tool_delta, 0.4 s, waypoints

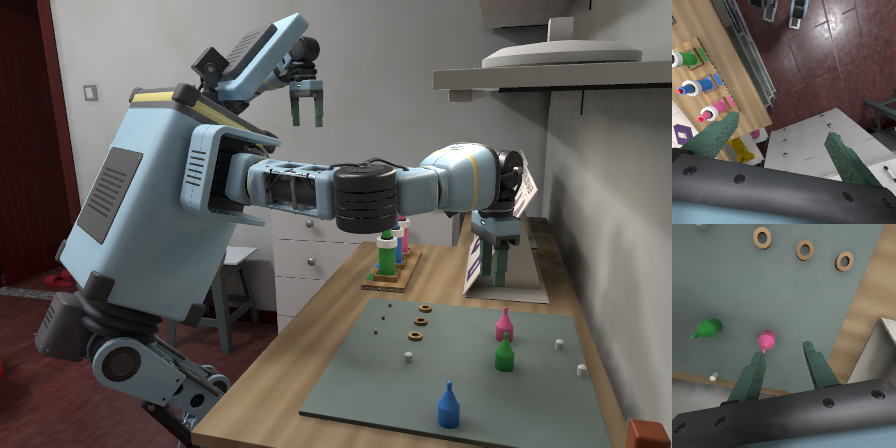R 295 346 952, 0 100 0, -15 -1 99, 48. L -88 73 1560, 0 100 0, -60 0 80, 110. Base. Camera 476, -1 24 97, 100 3 0

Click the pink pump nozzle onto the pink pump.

R486462522500500500500 L500500500 B500500500
